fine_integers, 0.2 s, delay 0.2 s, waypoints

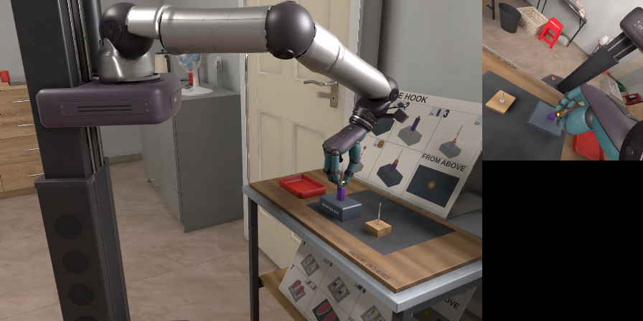R 545 0 99, 1 0 -100, -94 -33 -1, 6, tips 16 36 124, 25 59 126, 6 55 125, -10 42 56, -22 42 51. Base. Camera 274 -898 461, 3 95 -32, 100 -4 -3
54503,-14,9892,-25551,18127,-59,560,1569,3613,12416,2486,5872,12554,612,5475,12485,-1009,4224,5600,-2190,4183,5086,0,0,0

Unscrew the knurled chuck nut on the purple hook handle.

54303,-146,10041,-31260,2636,-26,0,1635,4873,12029,2229,5002,12287,603,5058,12272,-1027,4228,5586,-2147,4171,5095,-57,-4,0
